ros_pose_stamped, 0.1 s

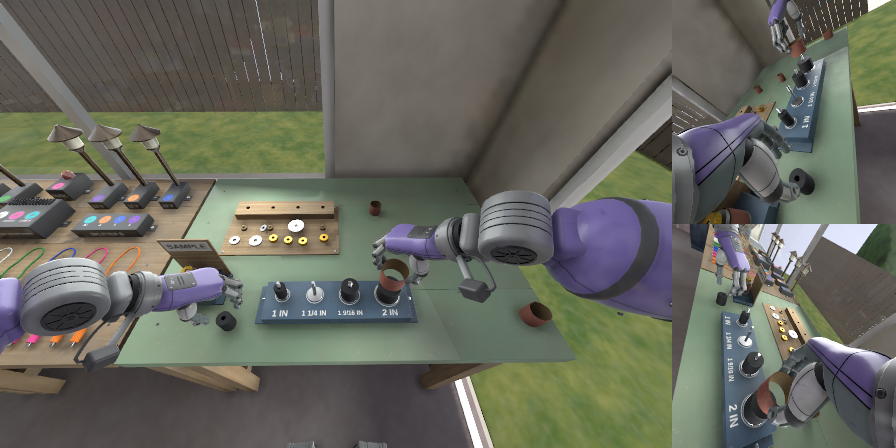R 380 -119 134, 1 0 -100, 65 76 0, 47, tips 16 17 124, 24 79 125, 6 78 125, -10 43 55. L 325 235 74, 0 0 -100, -64 77 0, 45, tips 15 -17 124, 24 -77 126, 6 -77 125, -10 -40 66. Base. Head 0 48. Camera 150 0 528, 67 0 -74, 0 -100 0
right_pose: {position: {x: 0.3801, y: -0.1195, z: 0.1336}, orientation: {x: 0.343, y: 0.939, z: 0.001, w: 0.002}}
right_gripper: {position: 0.0466}
right_thumb: {thumb_x: 0.0159, thumb_y: 0.0169, thumb_z: 0.1241}
right_index: {index_x: 0.0240, index_y: 0.0785, index_z: 0.1253}
right_middle: {middle_x: 0.0061, middle_y: 0.0784, middle_z: 0.1254}
right_ring: {ring_x: -0.0101, ring_y: 0.0432, ring_z: 0.0553}
left_pose: {position: {x: 0.3253, y: 0.2353, z: 0.0735}, orientation: {x: -0.340, y: 0.941, z: -0.001, w: 0.002}}
left_gripper: {position: 0.0450}
left_thumb: {thumb_x: 0.0146, thumb_y: -0.0166, thumb_z: 0.1244}
left_index: {index_x: 0.0242, index_y: -0.0767, index_z: 0.1256}
left_middle: {middle_x: 0.0061, middle_y: -0.0766, middle_z: 0.1251}
left_ring: {ring_x: -0.0102, ring_y: -0.0400, ring_z: 0.0656}
base: {forward: 0.0000, left: 0.0000, turn_left: 0.000}
head: {pan: -0.001, tilt: 0.837}

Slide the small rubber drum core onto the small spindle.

right_pose: {position: {x: 0.3796, y: -0.1187, z: 0.1190}, orientation: {x: 0.344, y: 0.939, z: 0.002, w: 0.001}}
right_gripper: {position: 0.0318}
right_thumb: {thumb_x: 0.0160, thumb_y: 0.0288, thumb_z: 0.1223}
right_index: {index_x: 0.0235, index_y: 0.0733, index_z: 0.1247}
right_middle: {middle_x: 0.0060, middle_y: 0.0710, middle_z: 0.1242}
right_ring: {ring_x: -0.0101, ring_y: 0.0433, ring_z: 0.0552}
left_pose: {position: {x: 0.3227, y: 0.2402, z: 0.0650}, orientation: {x: -0.340, y: 0.940, z: 0.000, w: 0.001}}
left_gripper: {position: 0.0445}
left_thumb: {thumb_x: 0.0147, thumb_y: -0.0166, thumb_z: 0.1244}
left_middle: {middle_x: 0.0061, middle_y: -0.0766, middle_z: 0.1250}
left_ring: {ring_x: -0.0102, ring_y: -0.0402, ring_z: 0.0654}
base: {forward: -0.0002, left: 0.0002, turn_left: 0.000}
